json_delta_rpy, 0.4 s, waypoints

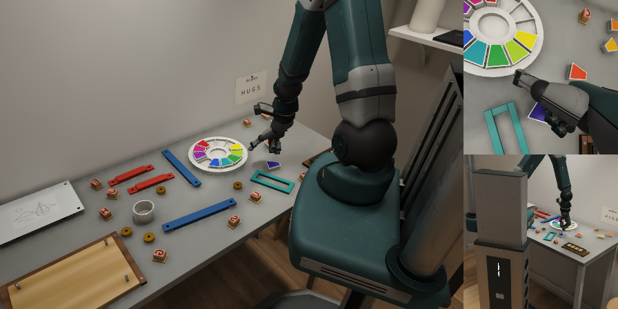R 272 -224 51, -25 55 -80, 32 -73 -60, 0, tips 89 67 80, 22 42 61, 5 41 64. Base. Camera 105 580 672, 29 -75 -60, -92 -38 3

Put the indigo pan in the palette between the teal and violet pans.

{"arm": {"position": {"x": -39.2, "y": -14.0, "z": -9.9}, "rotation": {"roll": 0.0, "pitch": 0.0, "yaw": 0.7}, "thumb": {"thumb_x": 2.6, "thumb_y": -3.9, "thumb_z": 0.0}, "index": {"index_x": 0.0, "index_y": 0.1, "index_z": 0.0}, "middle": {"middle_x": 0.3, "middle_y": 0.0, "middle_z": 0.4}}, "base": {"forward": 0.2, "left": 0.0, "turn_left": 0.0}}
